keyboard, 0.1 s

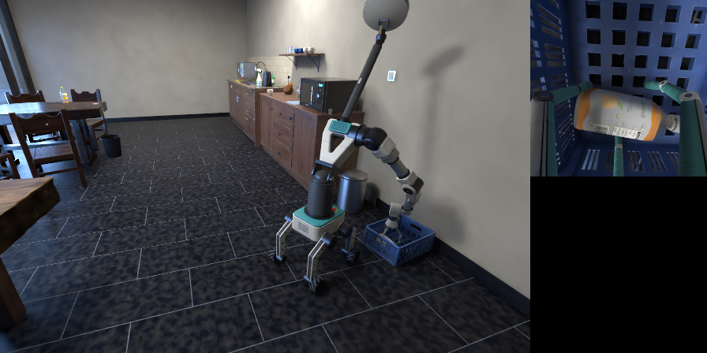R 939 1268 1680, 1 100 0, 0 0 -100, 114, tips 0 -64 200, 55 32 200, -55 32 200. Base. Camera 1314, 0 40 92, 100 -1 0

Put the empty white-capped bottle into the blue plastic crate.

-
